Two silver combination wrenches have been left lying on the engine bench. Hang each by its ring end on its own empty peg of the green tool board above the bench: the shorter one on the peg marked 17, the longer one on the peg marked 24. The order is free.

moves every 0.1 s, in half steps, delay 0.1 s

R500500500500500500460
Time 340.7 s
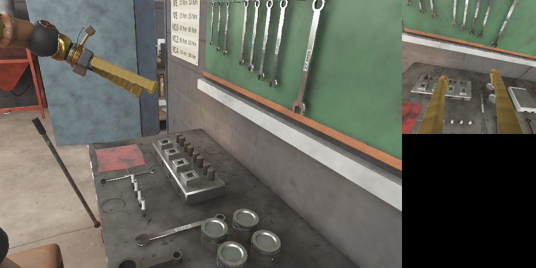C525 R459562472582550527547468418140

R497506508500500500460
R490518520500500503460
R483536537499502509500
R474552553496504519500
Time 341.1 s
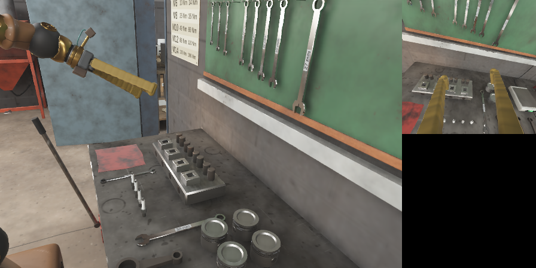C525 R457565475582551527547468417138

R468562561496506529460
R466568564495506534460
R467572563497506535460
R467576560496508536460
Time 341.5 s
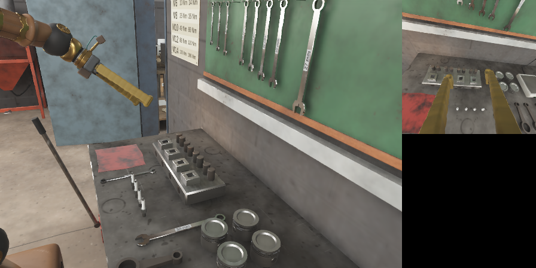C525 R450578488572567521548475416104

R467576555496508536460
R467580553496506536460
R468580548496506536460
R470584545496506536463
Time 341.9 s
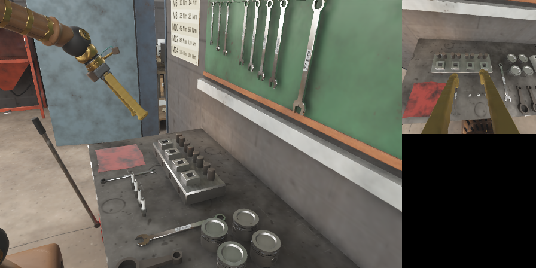C525 R443595499554583515548484414068

R471586540496506536500
R473588534497508535500
R474590528497508535500
R475592524497508535500
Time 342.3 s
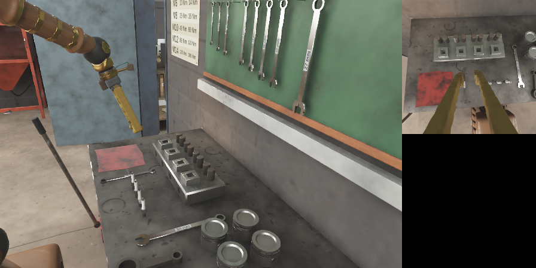C525 R437614507532594509546493411036

R479594519498506530500
R481594513498504523500
R484596508498502513500
R489596505
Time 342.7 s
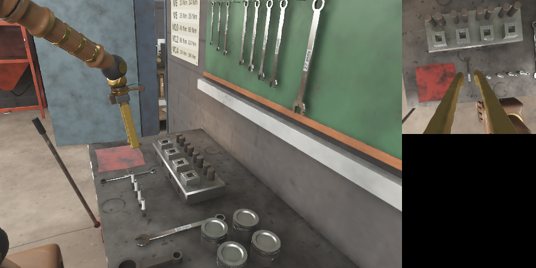C525 R433634511514599506543499410036

R490596500502500501500
R494592498
R497582498
R498566499
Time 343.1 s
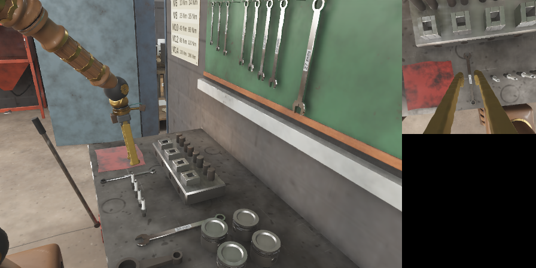C525 R431652511513599506543500410036

R498546499
R498526499
R498512499
R500504500
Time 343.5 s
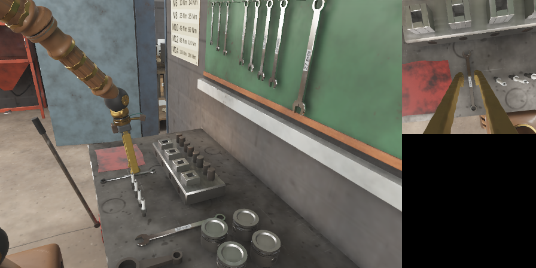C525 R431663511513599506543500410036

hold
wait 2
R500502500
R500506500
R501510498
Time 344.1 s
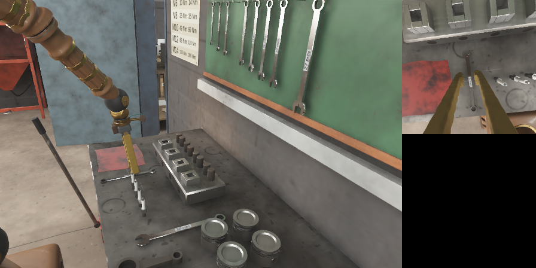C525 R431664511513599506543500410036

R501510498
R502510501500502500500
R502510501
R500510500
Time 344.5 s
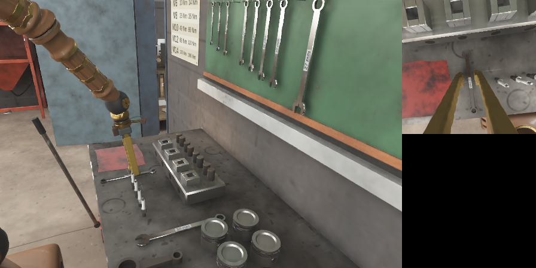C525 R431667511513599506542500409036

R500508500
R500508500
R500510500
R500510500
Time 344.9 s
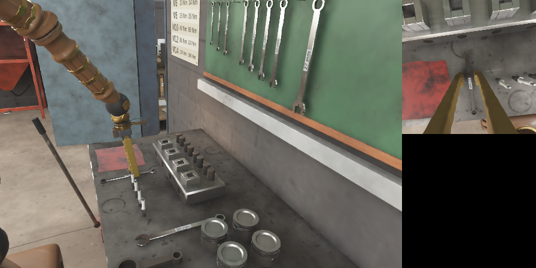C525 R431668511513599506542500409036

R500510500
R500510500
R500510500
R500508500
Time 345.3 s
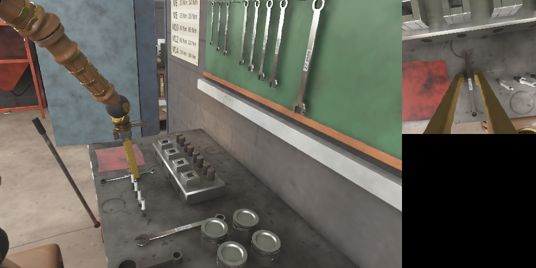C525 R431670511512599506542500409036

R500500500
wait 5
R500500497500500500490
R500502497500500500490
R500502500500500500464
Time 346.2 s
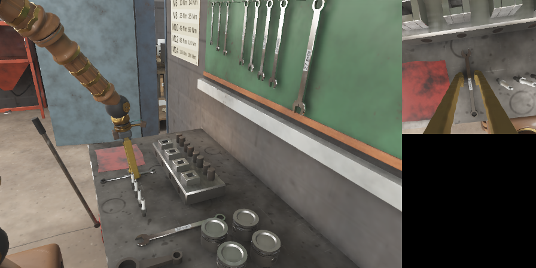C525 R431670511513599506542500409036

hold
hold
hold
hold
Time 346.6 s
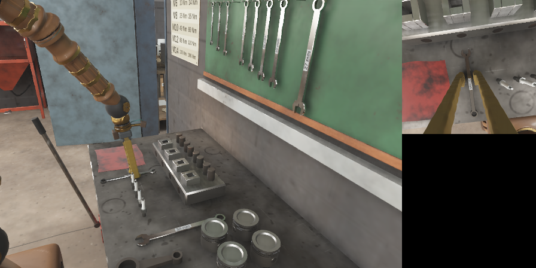C525 R431670511513599506542500409025

hold
hold
R500492500501500498500
R500480500504500498500
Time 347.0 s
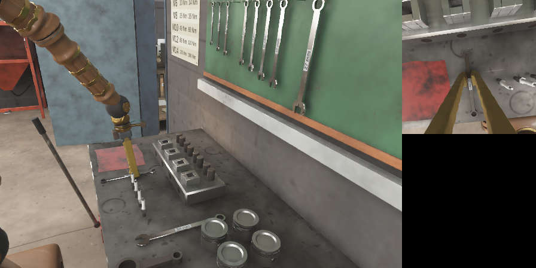C525 R431670511513599506542500409012

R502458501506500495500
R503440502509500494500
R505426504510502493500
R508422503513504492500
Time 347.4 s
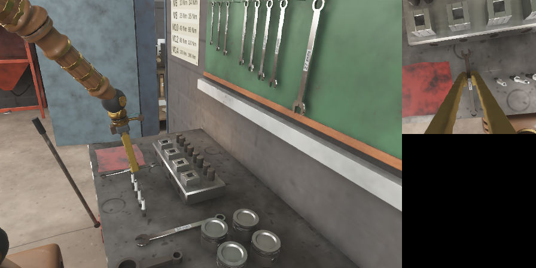C525 R431663511516598510542503409012

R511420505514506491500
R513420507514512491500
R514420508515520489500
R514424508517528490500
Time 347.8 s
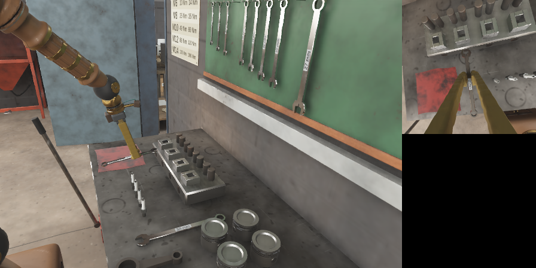C525 R434644513524595520536510407012

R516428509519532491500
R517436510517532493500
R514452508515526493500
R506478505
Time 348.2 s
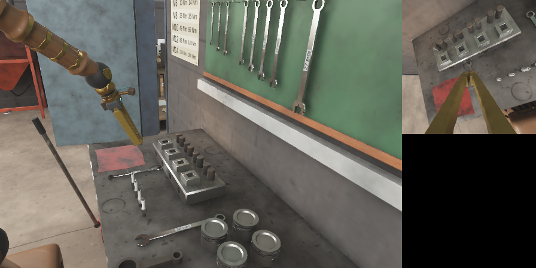C525 R437629515534591525515521403000

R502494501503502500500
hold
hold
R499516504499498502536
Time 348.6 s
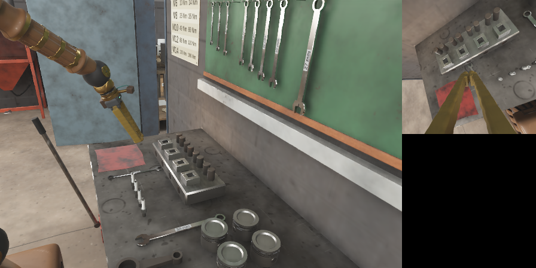C525 R438628515535590526512523403000

R501536508496496502500
R502558511488490506500
R499574512482482511500
R499584509477478515500
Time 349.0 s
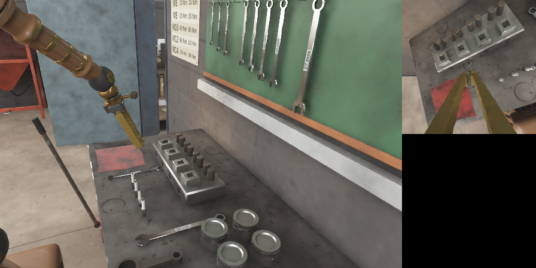C525 R438637517531592522517518403008

R499586504477476515500
R499586502477476515500
R497580500478478514500
R498568499486484509500
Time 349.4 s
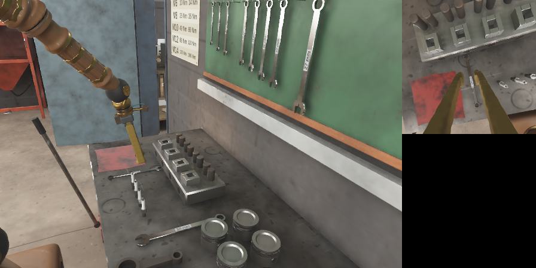C525 R438655518518598510532504405036

R498554499494492505500
R500534500498498503500
R500520500
hold
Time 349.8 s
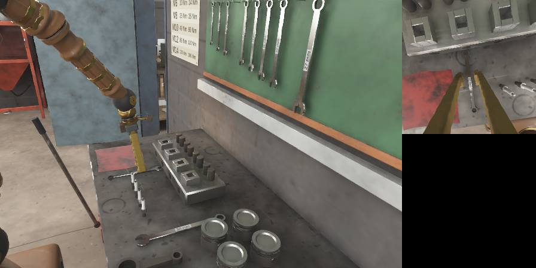C525 R437666518513599506538500407036

hold
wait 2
R500500500
R500504500500498500500
R497508500
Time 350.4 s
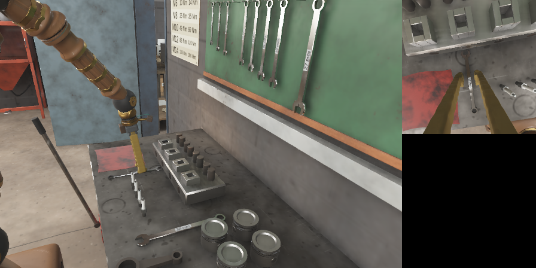C525 R437666517513599506538500407036

R497508500
R497508500500498497500
R500510500
R498510499
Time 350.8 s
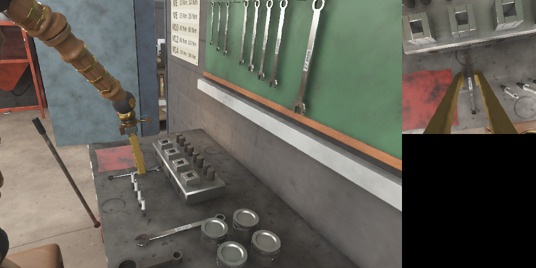C525 R437668518514599506539500408036

R500510497
R500510500
R500510500
R500510500
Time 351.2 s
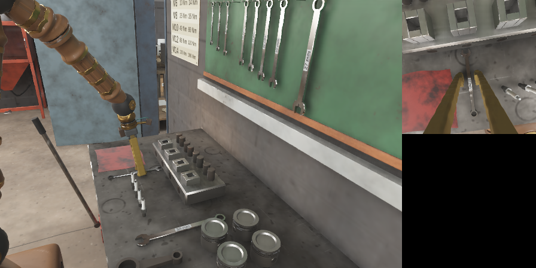C525 R437670518514599506539500408036

R500500500
hold
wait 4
R500500500500500500464
hold
